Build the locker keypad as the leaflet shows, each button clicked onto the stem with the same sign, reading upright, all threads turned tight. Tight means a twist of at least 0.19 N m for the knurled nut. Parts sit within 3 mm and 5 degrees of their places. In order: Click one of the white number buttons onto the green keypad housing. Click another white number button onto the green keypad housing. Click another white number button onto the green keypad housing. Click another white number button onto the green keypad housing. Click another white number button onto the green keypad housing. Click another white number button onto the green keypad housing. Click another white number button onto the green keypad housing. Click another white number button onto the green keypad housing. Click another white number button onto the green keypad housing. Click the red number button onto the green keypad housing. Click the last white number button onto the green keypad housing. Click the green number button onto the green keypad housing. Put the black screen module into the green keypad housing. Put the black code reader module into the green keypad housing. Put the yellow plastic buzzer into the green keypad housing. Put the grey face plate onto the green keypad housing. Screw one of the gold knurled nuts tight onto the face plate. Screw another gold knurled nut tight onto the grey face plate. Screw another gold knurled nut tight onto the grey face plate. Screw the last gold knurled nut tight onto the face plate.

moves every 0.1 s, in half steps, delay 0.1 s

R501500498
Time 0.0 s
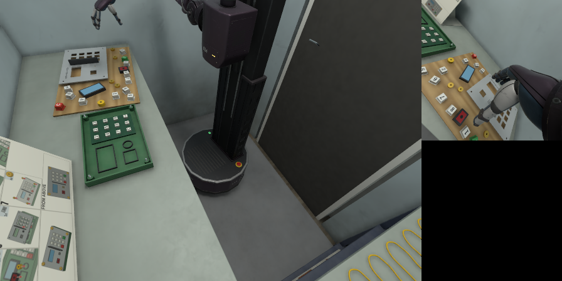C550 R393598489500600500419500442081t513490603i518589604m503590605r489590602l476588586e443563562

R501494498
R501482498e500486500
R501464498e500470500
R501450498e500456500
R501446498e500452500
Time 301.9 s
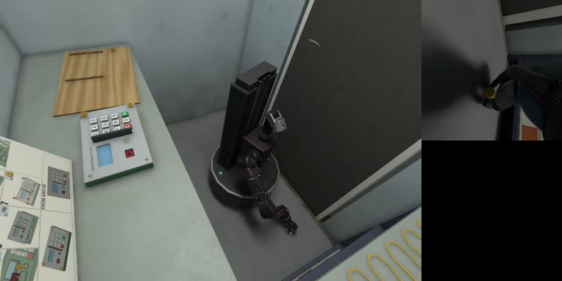C550 R668872354499576435600500498012t513523605i513557605m506537563r492534556l482533550e603789361

Rt500505499i501495499m500500499r500500499l500500499
Rt500508498i501492498m500500497r500500497l500500498
R500494500l501500498
R500484500t501508498i501492498m500500497l501500498
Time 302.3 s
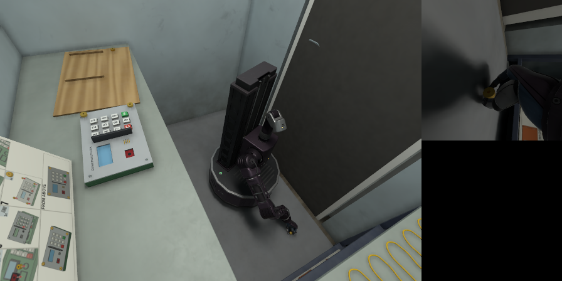C550 R668872354499576435600500498010t513524605i513556605m506537561r492534554l482533549e603789361

R500468500m500500497r500500498l501500498
R500452500r500500498l500500498
R497438497510504497500t500508498m500500497r500500498l500500498e487454460
R490428488525510493500e471442448
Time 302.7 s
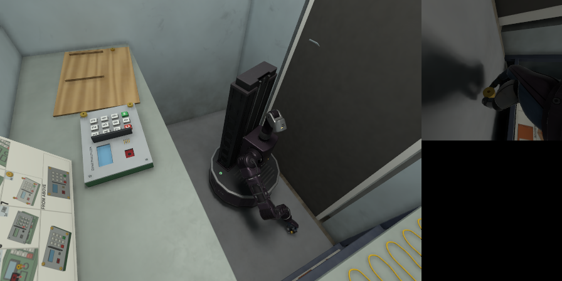C550 R668865354499576435600500498010t513524604i513556605m506537557r492534552l482533547e602783356

R484420481540514489500m500500497r500500498l500501498e450434439
R477412475550516486500e430430436
R472410473554518485500
R466410468556520484500r500501499l500501499
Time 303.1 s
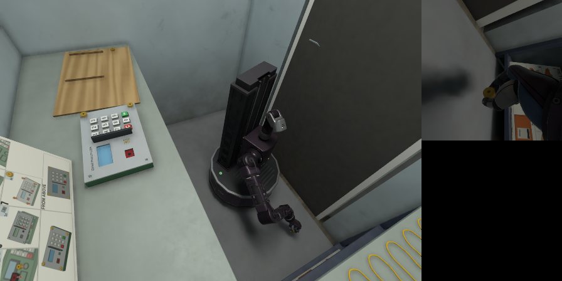C550 R664850351501591458599494488010t513524604i513556605m506537554r492534550l482534545e590770345

R464414467556518484500
R461416463556518484500
R459420464558518484500
R456424462558520484500e427428485
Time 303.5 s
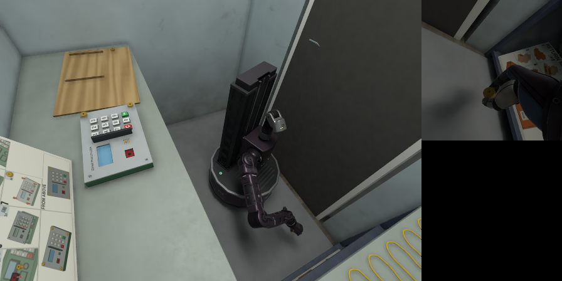C550 R657834346508599493596491473010t513524604i513556605m506537554r492535549l482535544e573758338

R459434466554518485500e443430491
R464446468546516487500e457434495
R468458476541512491500
R472464475533512491500
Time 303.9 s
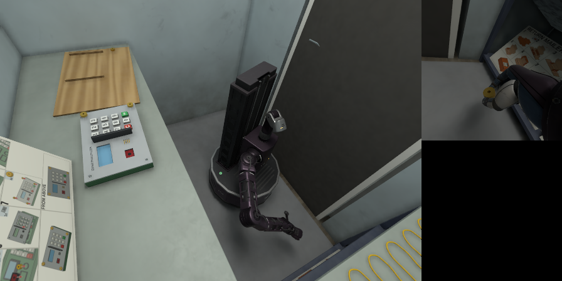C550 R650822341518595525591493460010t512524604i513556605m506537554r492535549l482535544e564745337

R477470475527512492500e463492502
R479476477523510494500
R473482485526506495500
R477476486525506493500
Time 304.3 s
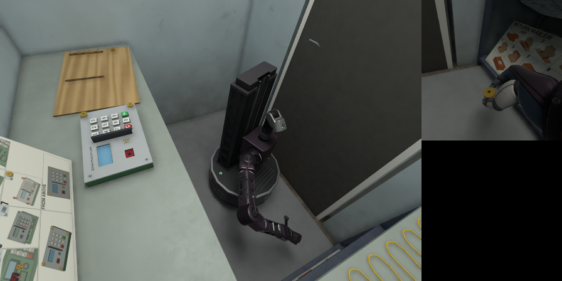C550 R646818337524589538588496453010t512524604i513556605m506537554r492535549l482535544e559744338

R479482485523506494500
R482486486521506492500
Rt502507498r499501499
R495498497506502498500
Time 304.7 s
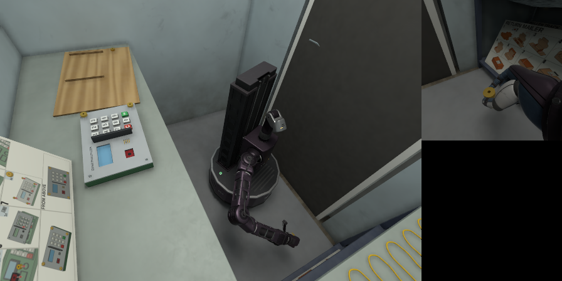C550 R642814334531580551586500449010t512524604i513556605m506537554r492535549l482535544e550752340

hold
hold
R501498502
R501496502
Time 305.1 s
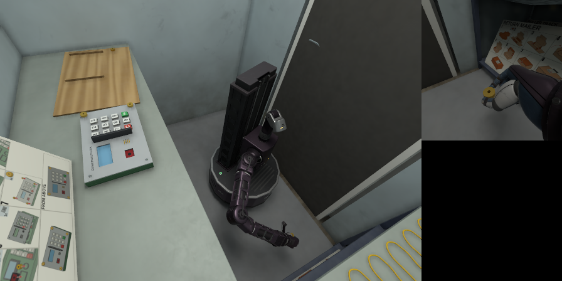C550 R642814334531579552586501448010t514524604i513556605m506537554r491536548l482535544e550752340

R501490502e500492500
R500484500e500484500
R500476500e500476500
R500470500e500472500
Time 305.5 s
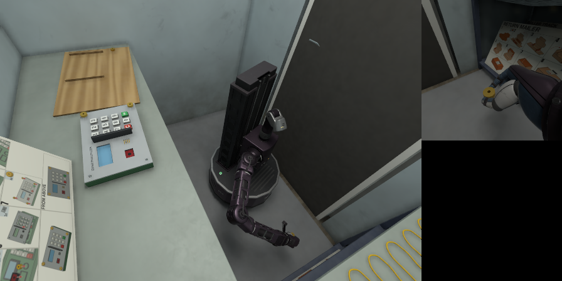C550 R642811334531579552586501448010t514524604i513556605m506537554r491536548l482535544e550750340

R501464502e498464501
R501456502e498458501
R501450502e498452501
R500442500e498448501
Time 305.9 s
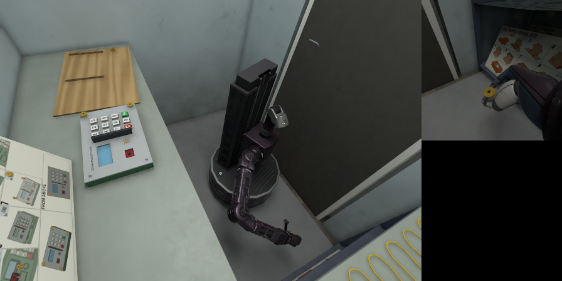C550 R642803334531579552586501448010t514524604i513556605m506537554r491536548l482535544e550742340

R500440500e496446501
R500440500t499507499i501492498e498446501
R501444502e498448501
R501448502e500450500
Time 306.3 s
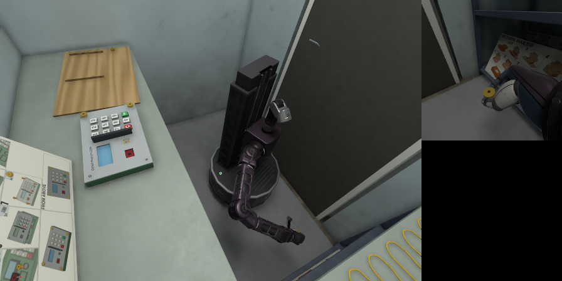C550 R642792334531579552586501448010t513523605i513556605m506537554r491536548l482535544e549731340

R500452500e500452500
R500452500t501508498e500452500
R500452500e500452500
R501450502e498452501
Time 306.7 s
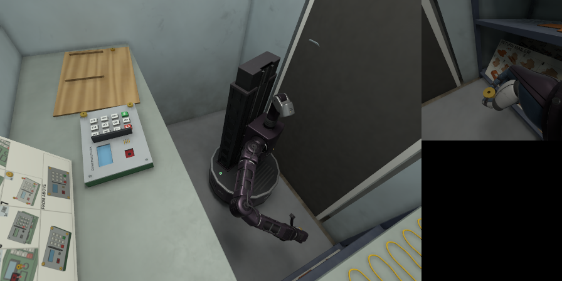C550 R642782334531579552586501448010t512524605i513556605m506537554r491536548l482535544e549722340

R501452502e498454501
R501456502e498456501
R500456500e498458501
R500456500e498458501
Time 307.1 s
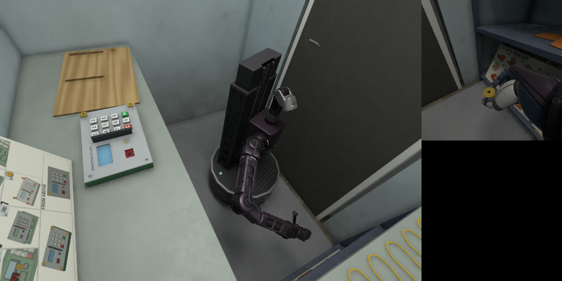C550 R642774334531579552586501448010t512524605i513556605m506537554r491536548l482535544e549713340

R500458500e498460501
R501462502e500462500
R501460502e498462501
R501460502e498462501
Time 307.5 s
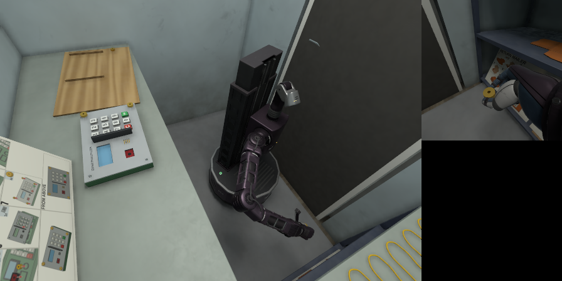C550 R642767334531579552586501448010t512524605i513556605m506537554r491536548l482535544e549707340

R501462502e498464501
R501464502e498466501
R501466502e501466502
R500458500e501458502
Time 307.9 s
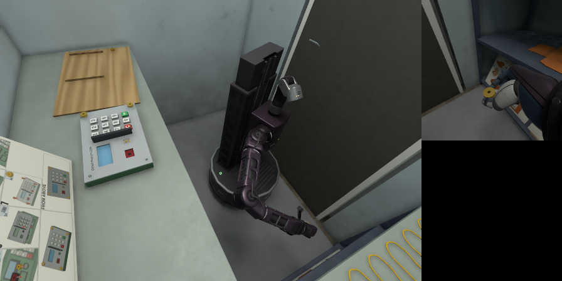C550 R642760334531579552586501448010t512524605i513556605m506537554r491536548l482535544e549700340

R500452500e498452501
R501454502e498456501
R501458502e498460501
R501458502e498460501
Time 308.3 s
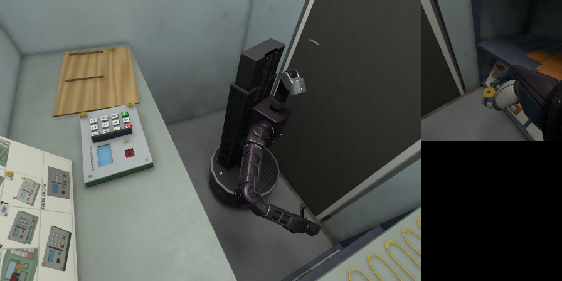C550 R642751334531579552586501448010t512524605i513556605m506537554r491536548l482535544e549690340

R500458500t502508498e498460501
R501460502e498460501
R501460502e498462501
R501462502e498464501
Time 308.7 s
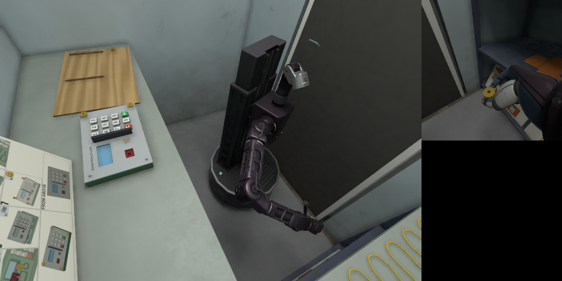C550 R642743334531579552586501448010t514524605i513556605m506537554r491536548l482535544e549682340

R501462502e498464501
R501464502e501464502
R501458502e501458502
R500450500e498452501
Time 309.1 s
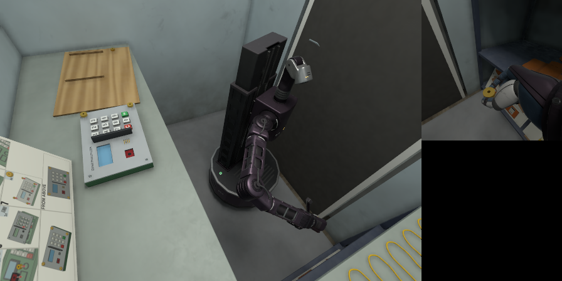C550 R642736334531579552586501448010t514524605i513556605m506537554r491536548l482535544e549675340

R500452500e498456501
R501456502e498458501
R499458502e498458501
R501454502e498456501
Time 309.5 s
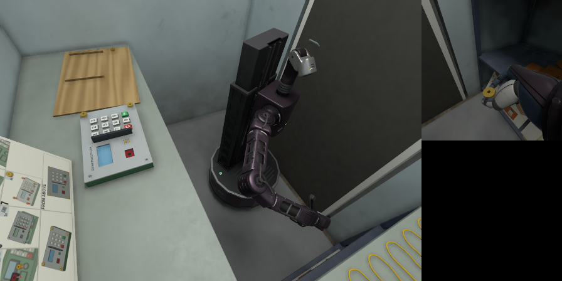C550 R642728334531579552586501448010t514524605i513556605m506537554r491536548l482535544e549668340

R501456502e498458501
R501456502e498460501
R501458502e498460501
R501462502e500462500
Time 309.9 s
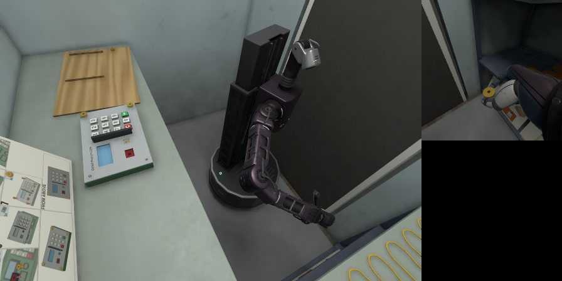C550 R642719334531579552586501448010t514524605i513556605m506537554r491536548l482535544e549658340

R501470502e502466499
R501476502e502472501
R501484502e502480499
R501490502e500492500
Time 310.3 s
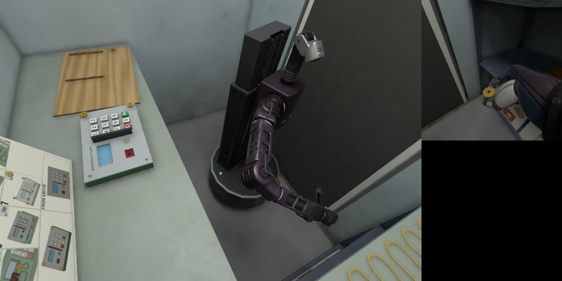C550 R642714334531579552586501448010t514524605i513556605m506537554r491536548l482535544e550653340

Rt499507498
hold
hold
hold
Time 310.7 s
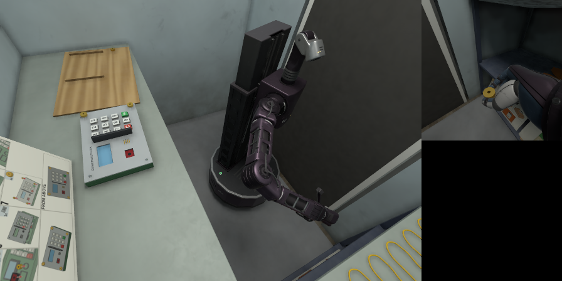C550 R642714334531579552586501448010t512524604i513556605m506537554r491536548l482535544e550652340

R501492502e498494501
R501484502t502508498e498486501
R501476502e500476500
R501468502e501470502
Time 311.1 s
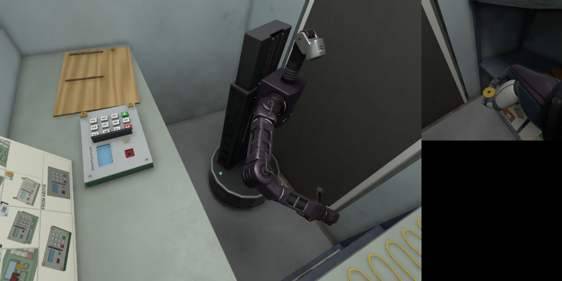C550 R642711334531579552586501448010t513524604i513556605m506537554r491536548l482535544e550650340

R501462502e500462500
R501454502e498458501
R501446502e496454501
R501440502e496448501
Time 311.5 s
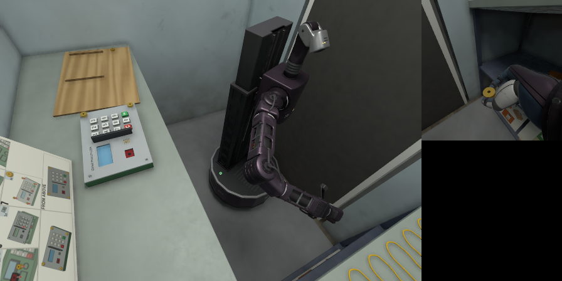C550 R642703334531579552586501448010t513524604i513556605m506537554r491536548l482535544e550642340

R501442502e496446501
R501446502e498448501
R501446502e498450501
R501448502e498450501
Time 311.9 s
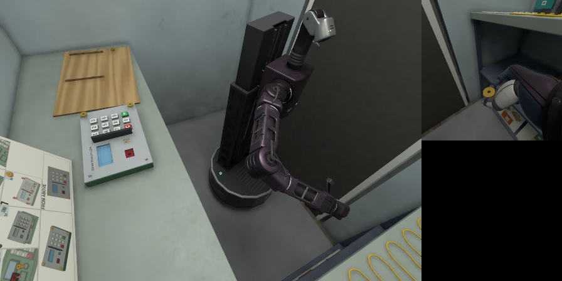C550 R642692334531579552586501448010t513524604i513556605m506537554r491536548l482535544e549632340

R501448502e498450501
R501450502e498452501
R501452502e498454501
R501456502e498456501
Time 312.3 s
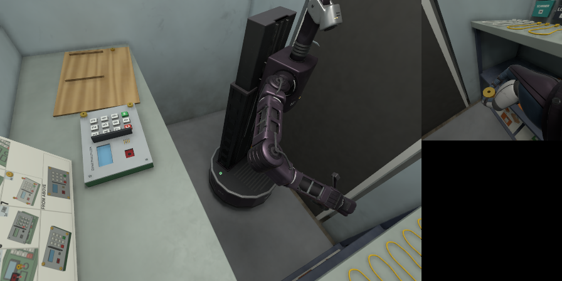C550 R642684334531579552586501448010t513524604i513556605m506537554r491536548l482535544e549624340

R501456502e498456501
R501456502e498458501
R501458502e498460501
R501458502t500507498e498460501
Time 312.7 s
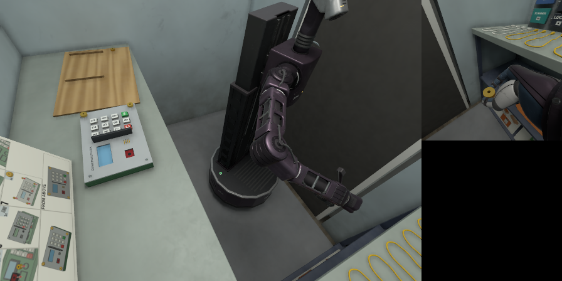C550 R642674334531579552586501448010t513524604i513556605m506537554r491536548l482535544e549614340

R501460502e498460501
R501458502e498460501
R499462502e498462501
R501460502e498462501
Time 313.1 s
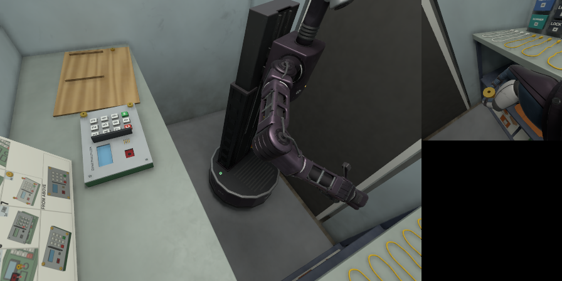C550 R642667334531579552586501448010t513524604i513556605m506537554r491536548l482535544e549606340

R501462502e498462501
R501462502e498464501
R501464504e498466501
R501464504e498466501
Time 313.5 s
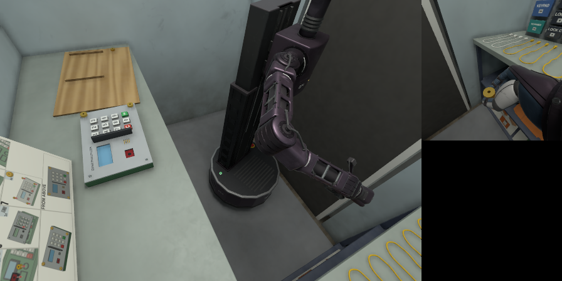C550 R642660334531579552586501448010t513524604i513556605m506537554r491536548l482535544e549599340

R501464502e498466501
R501464502e499466502
R501456502e498460501
R501456502e498458501
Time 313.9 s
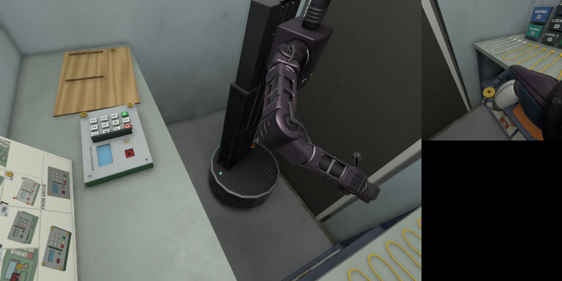C550 R642653334531579552586501448010t513524604i513556605m506537554r491536548l482535544e549592340

R501458502e498460501
R499460502e498462501
R501462504e498462501
R501462504e498464501
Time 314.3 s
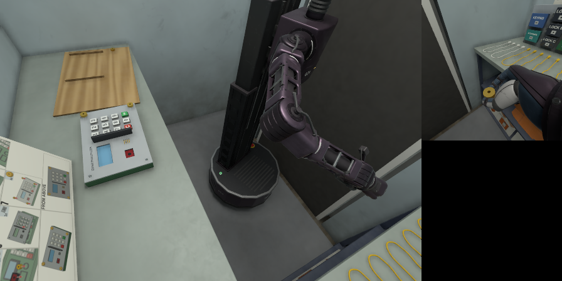C550 R642645334531579552586501448010t513524604i513556605m506537554r491536548l482535544e549584340

R501464504e498464501
R501462502e499464502
R501456502e498458501
R501458502e498460501
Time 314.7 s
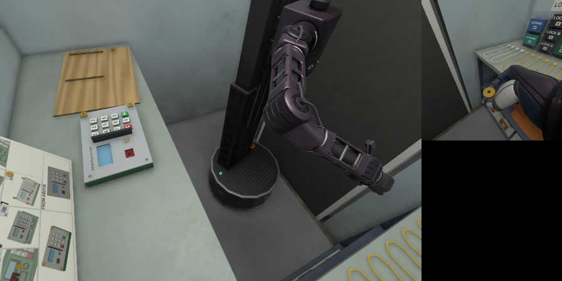C550 R642638334531579552586501448010t513524604i513556605m506537554r491536548l482535544e549577340

R501460502e498462501
R501464502e501464502
R501468502e501464502
R501476504e502472499
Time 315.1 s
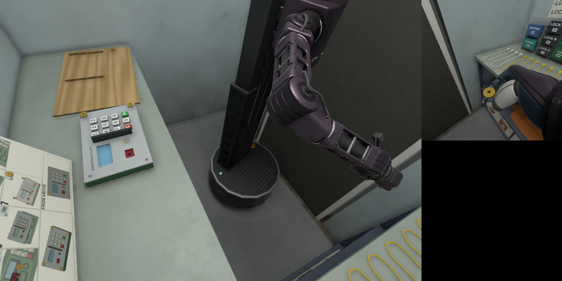C550 R642631334531579552586501448010t513524604i513556605m506537554r491536548l482535544e550570340

R501484504e498482501
hold
R501494502
hold
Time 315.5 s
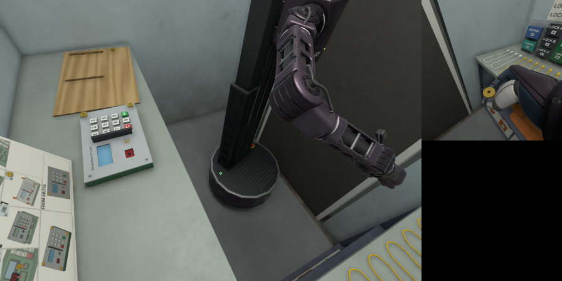C550 R642629334531579552586501448010t513524604i513556605m506537554r491536548l482535544e550567340

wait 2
B500500499
B499497494
B498492484
B496486472
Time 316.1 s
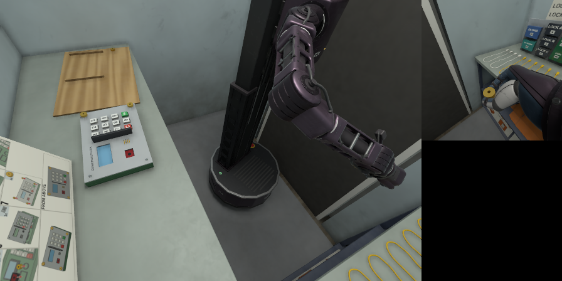C550 R639629332532580552585501447010t513524604i513556605m506537554r491536548l482535544e547567340

B494480461
B492475452
B490471443
B488468435
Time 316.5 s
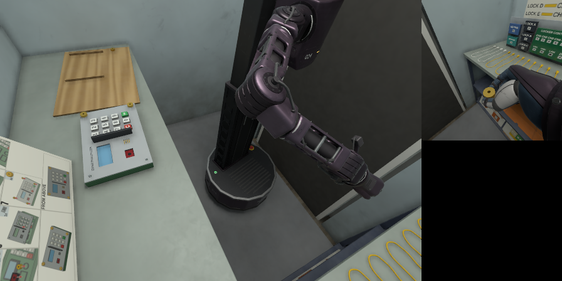C550 R612629321539579547577501436010t513524604i513556605m506537554r491536548l482535544e522567341

B487465429
B486461422
B485459419
B485458416
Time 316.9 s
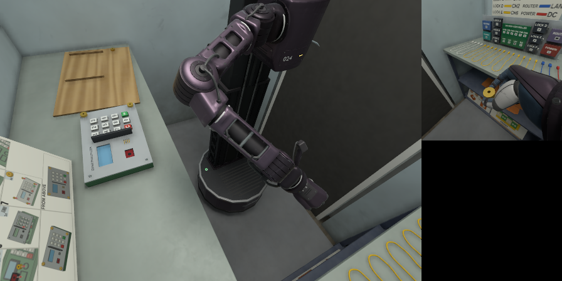C550 R568629312548579538561501421010t513524604i513556605m506537554r491536548l482535544e484567351

B485458415
B485459417
B485460420
B486462424
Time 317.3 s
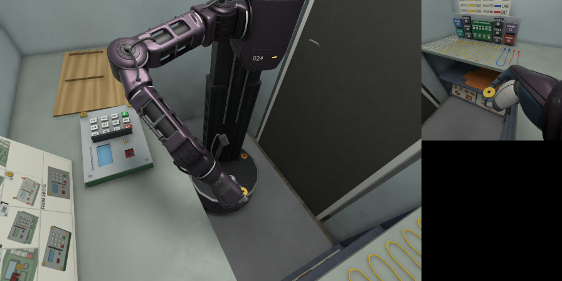C550 R518629313555579525541501409010t513524604i513556605m506537554r491536548l482535544e446567370

B487465429
B489469436
B490473445
B492477454
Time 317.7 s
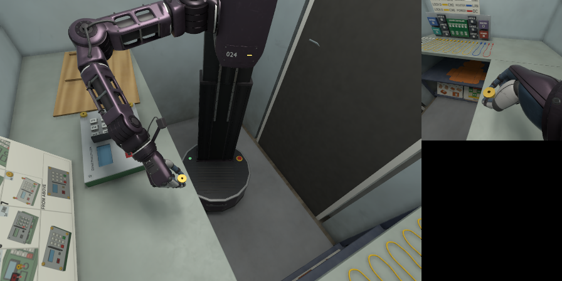C550 R479629322559579514523501403010t513524604i513556605m506537554r491536548l482535544e419567392

B494482464
B497487474
B498493486
hold
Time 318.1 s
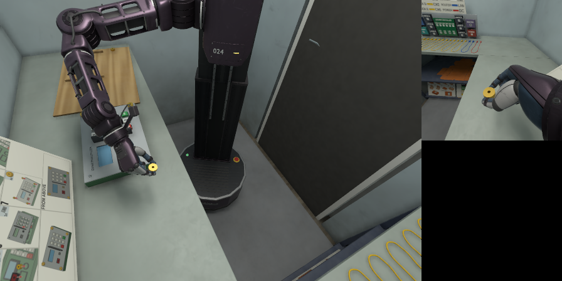C550 R463629329560579510515500401010t513524604i513556605m506537554r491536548l482535544e409567403

hold
hold
hold
hold
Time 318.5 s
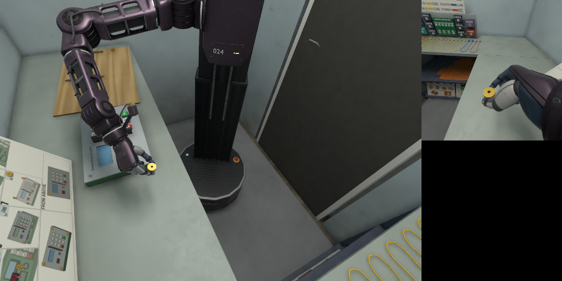C550 R464629328560579510515501401010t513524604i513556605m506537554r491536548l482535544e410567403

hold
hold
hold
R500512485500492500500
R498528469499482498500
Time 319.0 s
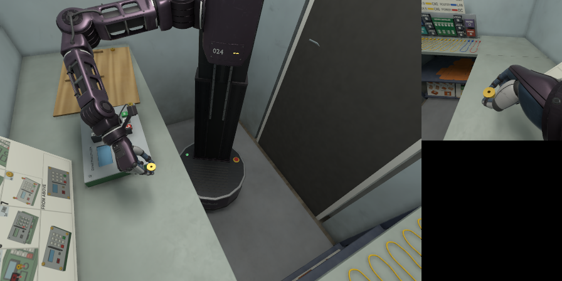C550 R464629328560579510515501401010t513524604i513556605m506537554r491536548l482535544e410568402

R496560455501474498500
R495584454499472498500
R498594461499476498500
R499590473499484498500
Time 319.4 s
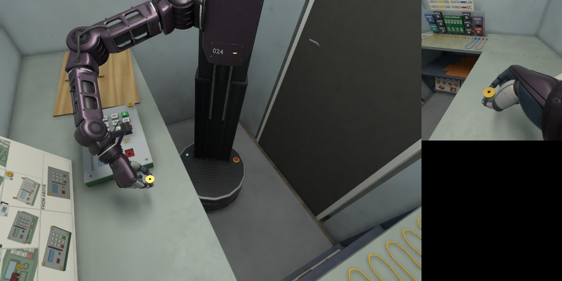C550 R462641320559578520532501405010t513524604i513556605m506537554r491536548l482535544e420583391

R501576487499492498500
R501564498e544556488
R501544502
R501530502
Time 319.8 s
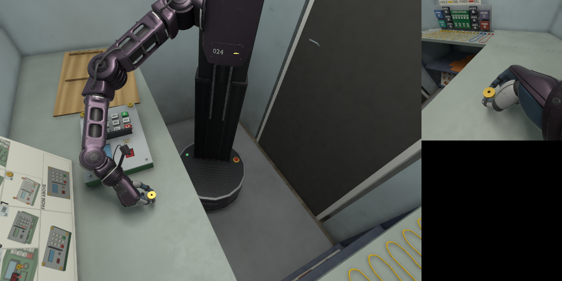C550 R462654318559577524537500407010t513524604i513556605m506537554r491536548l482535544e428592387

R501514502499500502500
R502508501
R501506502
hold
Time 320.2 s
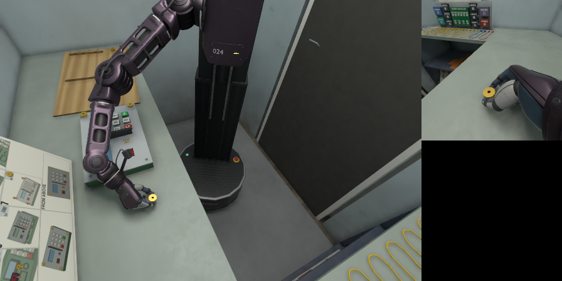C550 R462659318558578523537500407010t513524604i513556605m506537554r491536548l482535544e431595387

hold
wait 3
R502498501
R505498503
hold
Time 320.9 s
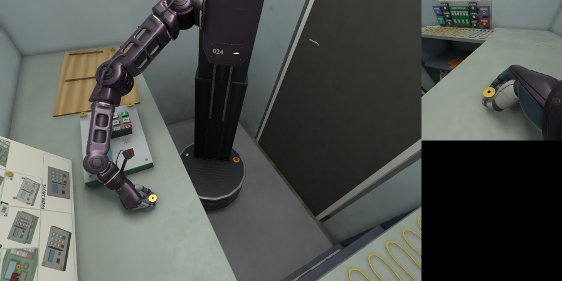C550 R462659318558578523537500407010t513524604i513556605m506537554r491536548l482535544e431595387

hold
R501498502
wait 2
R502500501
hold
R502502501
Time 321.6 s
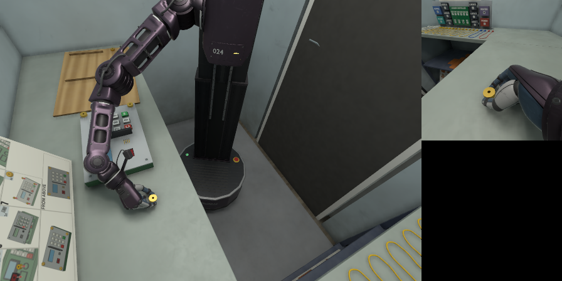C550 R462660318558578523537500407010t513524604i513556605m506537554r491536548l482535544e431596387

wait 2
R502500501
hold
R502498501
Rt500506499i501493498
Rr500500501
